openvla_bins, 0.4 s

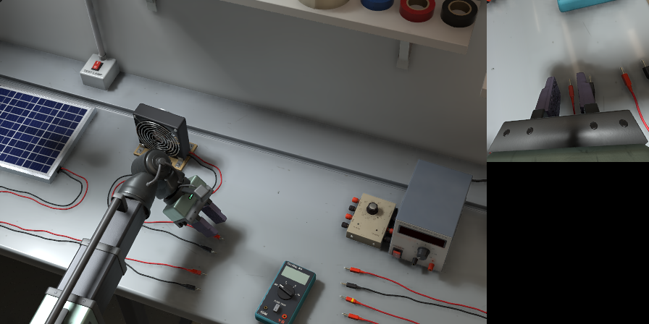R -63 134 1576, 69 66 29, -46 71 -53, 28. Base. Camera 1367, -4 -62 -79

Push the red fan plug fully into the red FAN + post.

129 129 128 129 126 129 75 128 128 128
